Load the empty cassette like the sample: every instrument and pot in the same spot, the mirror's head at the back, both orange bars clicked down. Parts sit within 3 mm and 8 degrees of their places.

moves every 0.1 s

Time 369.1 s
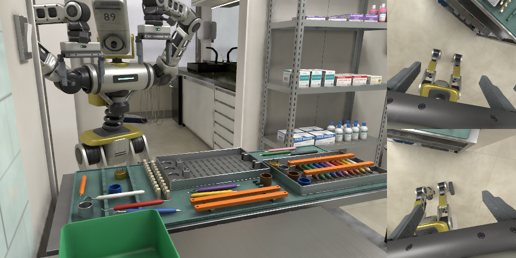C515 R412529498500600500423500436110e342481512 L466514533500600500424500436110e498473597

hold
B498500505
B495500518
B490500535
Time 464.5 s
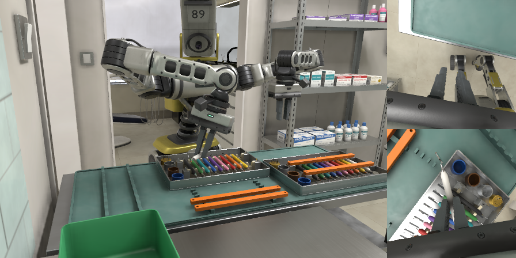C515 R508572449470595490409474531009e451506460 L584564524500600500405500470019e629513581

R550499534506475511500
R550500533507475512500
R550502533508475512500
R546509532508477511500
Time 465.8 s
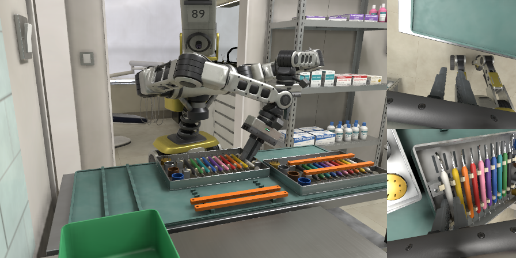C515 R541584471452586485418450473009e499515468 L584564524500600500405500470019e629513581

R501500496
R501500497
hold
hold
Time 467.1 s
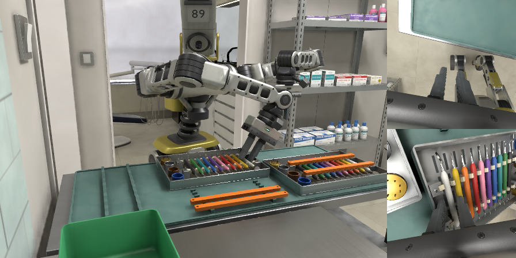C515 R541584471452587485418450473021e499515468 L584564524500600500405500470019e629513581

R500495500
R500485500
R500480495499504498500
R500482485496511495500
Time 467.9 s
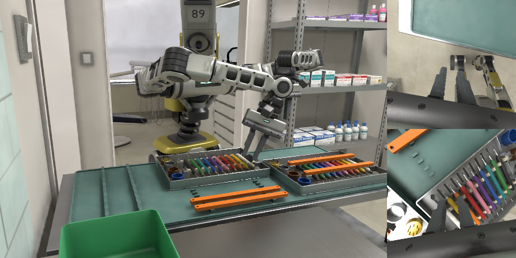C515 R541576453466593490407468519021e489511464 L584564524500600500405500470019e629513581

R501502446492540483500e483504492
R501501446494541484500
R502501446496541484500
R502502447498541485500
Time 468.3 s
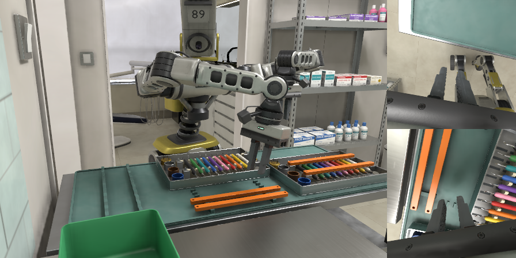C515 R542577429486599496433493574021e484515461 L584564524500600500405500470019e629513581

R501506454500536487500
R502512466501527491500
R502513480501516495500
R501507493500506498500
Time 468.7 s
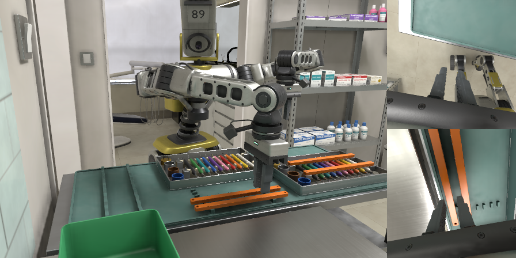C515 R542581414499600501469499595021e488522461 L584564524500600500405500470019e629513581

hold
R500500500
hold
hold
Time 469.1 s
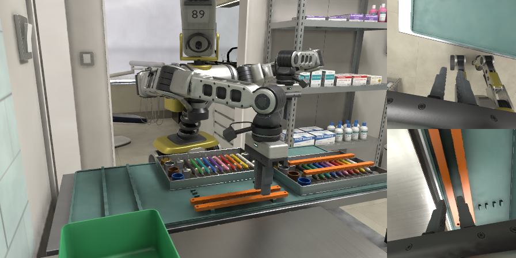C515 R542581414500600500470500595021e487523461 L584564524500600500405500470019e629513581

R494500498
R486500496
R479502493
R476505491
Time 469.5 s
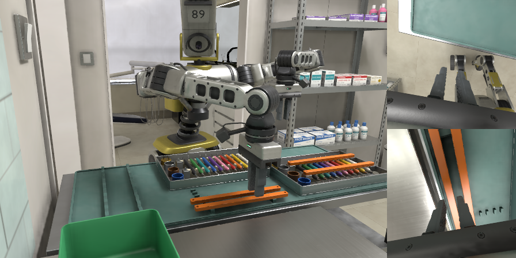C515 R536582412500600500470500595021e482522459 L584564524500600500405500470019e629513581

R482509494
R491511498
R497509499
R500506500
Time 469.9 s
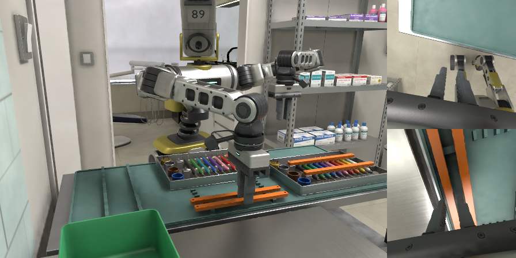C515 R531586410500600500470500595021e477523457 L584564524500600500405500470019e629513581

hold
hold
hold
R500500500500500500479
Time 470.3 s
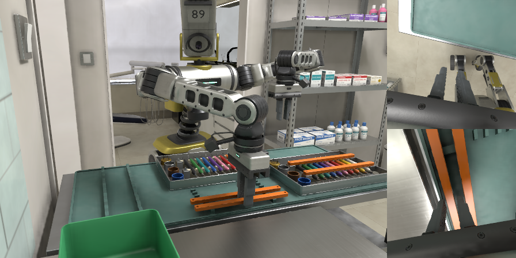C515 R531586410500600500470500595021e478523457 L584564524500600500405500470019e629513581

hold
hold
hold
R500496501
R499489503
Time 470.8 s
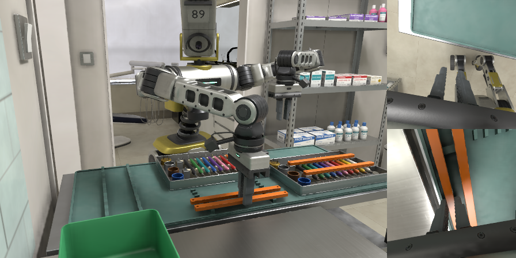C515 R531586410500600500470500595013e477523457 L584564524500600500405500470019e629513581

R497482512
R495477527
R492479541e467475500
R489488552e464477502
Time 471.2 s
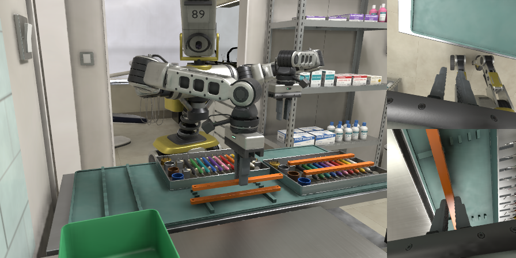C515 R529577421500600500470500595013e467515457 L584564524500600500405500470019e629513581

R488496558e466483503
R488500560e471488504
R488501555e478491504
R490503547
